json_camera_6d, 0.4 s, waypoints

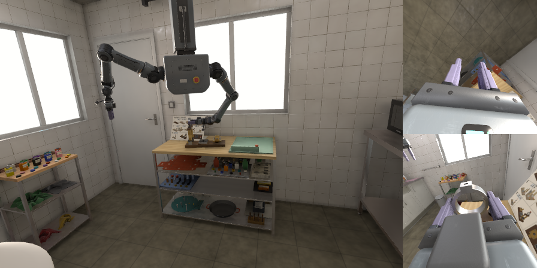R -117 -125 2096, -99 3 13, 12 -25 96, 78. L -734 -134 1673, 7 97 25, -21 -23 95, 40. Base. Camera 655, -7 -97 -25
{"right": {"position": [-0.117, -0.125, 2.096], "rotation": [-0.062, -0.968, -0.243, 0.117, -0.249, 0.961], "gripper": 0.078}, "left": {"position": [-0.734, -0.134, 1.673], "rotation": [-0.975, 0.115, -0.190, -0.212, -0.231, 0.950], "gripper": 0.040}, "base": [0.000, 0.000, 0.000]}

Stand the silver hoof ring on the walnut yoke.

{"right": {"position": [-0.117, -0.126, 2.096], "rotation": [-0.069, -0.967, -0.245, 0.120, -0.252, 0.960], "gripper": 0.093}, "left": {"position": [-0.734, -0.134, 1.673], "rotation": [-0.975, 0.115, -0.190, -0.212, -0.231, 0.950], "gripper": 0.039}, "base": [0.000, 0.000, -0.001]}
